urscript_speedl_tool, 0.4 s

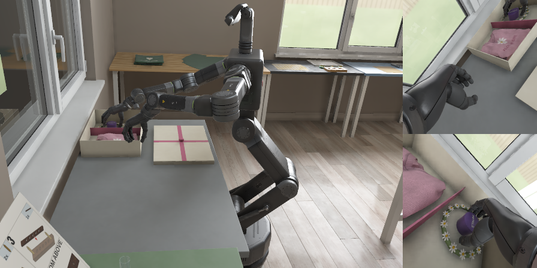R -462 780 1801, -26 97 -3, -91 -25 -31, 69, tips 15 5 125, 21 89 125, 4 89 126, -12 89 122, -27 89 109. L -243 645 1354, 0 100 1, 96 0 -28, 31, tips 15 -24 124, 21 -70 126, 4 -70 126, -13 -70 121, -27 -72 109. Base. Camera 812, 2 41 91, 100 -5 0

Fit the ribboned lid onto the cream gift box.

speedl(in_tool([0.000, 0.002, -0.006, 0.00, 0.00, 0.00]), a=5) # right
rq_move(69) # right
set_thumb([0.000, 0.000, 0.000]) # right
set_index([0.000, 0.000, 0.000]) # right
set_middle([0.000, 0.000, 0.000]) # right
set_ring([0.000, 0.000, 0.000]) # right
set_little([0.000, 0.000, 0.000]) # right
speedl(in_tool([0.000, 0.000, 0.000, 0.00, 0.00, 0.00]), a=5) # left
rq_move(171) # left
set_thumb([0.000, 0.000, 0.000]) # left
set_index([0.000, 0.000, 0.000]) # left
set_middle([0.000, 0.000, 0.000]) # left
set_ring([0.000, 0.000, 0.000]) # left
set_little([0.000, 0.000, 0.000]) # left
set_base([0.000, 0.000, 0.000])
